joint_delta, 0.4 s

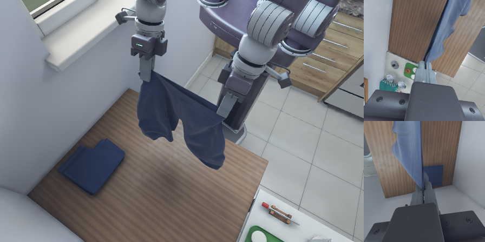R joints -17 25 11 86 0 40 -95, 546 -44 501, 29 9 -95, 88 36 30, 7. L joints 0 9 16 104 -1 33 -71, 489 191 505, 31 1 -95, -90 -31 -30, 2. Torso joints 932. Base. Camera 790 308 957, -38 -33 -86, -69 73 3

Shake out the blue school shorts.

R501500500500501500499501 L500500500500499500500498
